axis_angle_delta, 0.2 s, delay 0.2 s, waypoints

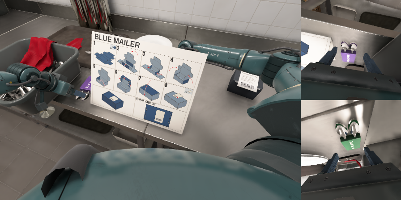R 601 -262 64, 51 51 -69, -71 71 0, 80. L 612 105 52, 34 -35 -87, 72 69 1, 81. Base. Head -24 51. Camera 98 -31 510, 57 -26 -78, -41 -91 0

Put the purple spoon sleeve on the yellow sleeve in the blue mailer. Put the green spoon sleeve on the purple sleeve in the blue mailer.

right position: 1.3 1.6 -3.0; rotation: -0.08 0.24 0.97 0.2
left position: 3.7 -3.9 -2.5; rotation: -0.91 -0.40 -0.10 0.4
base: 0.0 0.0 0.0
